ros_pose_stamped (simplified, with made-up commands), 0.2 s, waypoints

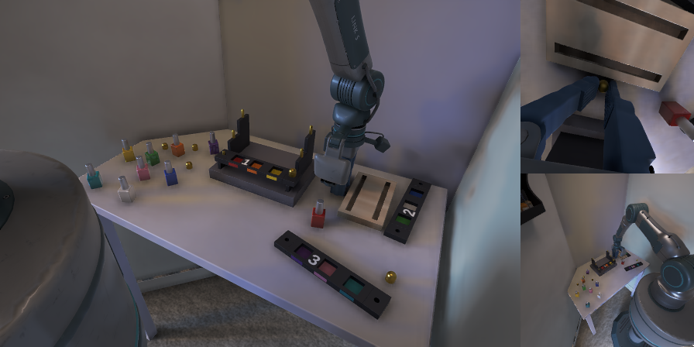R 597 -279 14, 0 0 -100, -100 9 0, 14. Camera 7 -354 475, 73 35 -59, 42 -91 -1
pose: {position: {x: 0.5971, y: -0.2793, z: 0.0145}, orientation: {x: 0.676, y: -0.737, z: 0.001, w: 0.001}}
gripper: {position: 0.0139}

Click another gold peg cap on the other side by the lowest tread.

pose: {position: {x: 0.5973, y: -0.2792, z: 0.0267}, orientation: {x: 0.667, y: -0.745, z: 0.000, w: 0.001}}
gripper: {position: 0.0000}
